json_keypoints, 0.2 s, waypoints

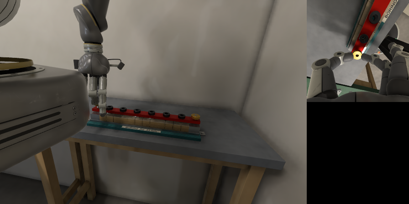R 367 145 81, -2 -1 -100, -78 -63 2, 20, tips 0 -24 158, 30 95 176, 0 19 160, -30 95 176. Base. Camera 15 -262 268, 85 41 -33, 45 -89 5
{"arm": {"points": [368.6, 146.1, 201.2, 381.9, 157.5, 80.8, 351.1, 132.6, 81.6], "thumb": [0.0, -24.0, 158.5], "index": [30.3, 95.1, 176.1], "middle": [0.0, 18.9, 160.1], "ring": [-30.3, 94.8, 176.3]}, "base": [0.0, 0.0, 0.000]}

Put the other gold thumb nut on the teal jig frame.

{"arm": {"points": [369.0, 145.2, 197.0, 376.4, 152.7, 76.8, 356.9, 137.5, 77.2], "thumb": [0.0, -16.8, 154.7], "index": [30.3, 95.2, 176.0], "middle": [0.0, 7.6, 154.5], "ring": [-30.3, 94.7, 176.5]}}
